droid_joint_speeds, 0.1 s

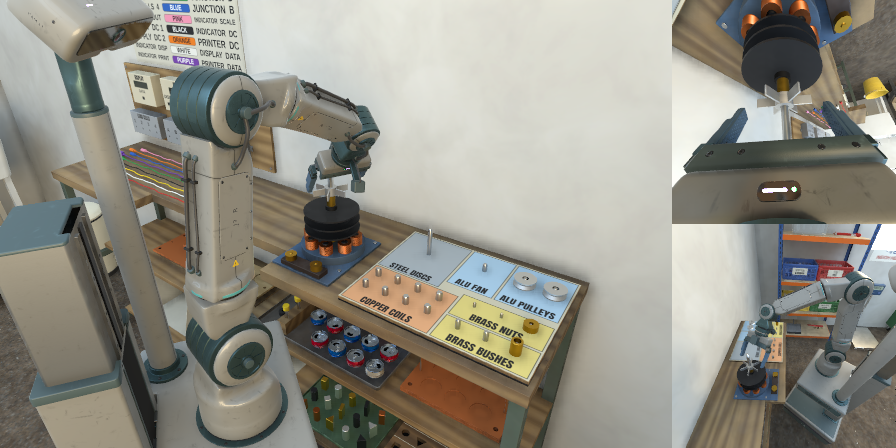R joints -21 2 15 115 45 50 -85, 353 367 203, -6 64 -77, -100 -9 0, 110. Torso joints 370. Base. Camera 78 -622 668, 23 84 -49, 96 -29 -4

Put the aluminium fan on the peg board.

[-0.07, 0.14, 0.06, 0.03, 0.05, -0.21, -0.03, 0.00, 0.000, 0.000, 0.000, 0.00]
